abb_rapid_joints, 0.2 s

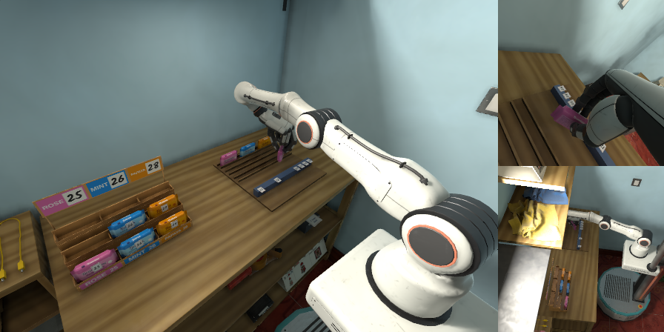R joints 6 76 24 -154 -147 12, 705 -201 945, -10 -11 -99, -78 -61 15, 18, tips 21 45 176, 33 84 178, 9 84 178, -14 61 79, -31 60 72. Torso joints 578. Base. Camera 56 459 1493, 65 -48 -59, -57 -82 4
MoveAbsJ [5.7,76.1,23.7,-154.0,-146.6,12.3], vmax, fine, tool0;
g_MoveTo 17.9;
Set_thumb [21.3,45.3,176.0];
Set_index [33.2,84.4,178.1];
Set_middle [9.1,84.5,177.8];
Set_ring [-14.4,61.3,79.5];
Set_little [-31.5,59.7,72.4];
Set_torso [578.4];
Set_base [0.0,0.0,0.0];

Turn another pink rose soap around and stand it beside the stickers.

MoveAbsJ [9.1,76.1,22.8,-141.8,-148.3,26.8], vmax, fine, tool0;
g_MoveTo 3.3;
Set_thumb [22.1,53.4,174.0];
Set_index [32.4,79.7,176.7];
Set_middle [8.9,81.0,176.4];
Set_ring [-14.8,61.0,79.6];
Set_little [-30.9,59.7,72.4];
Set_base [-0.1,0.2,0.0];
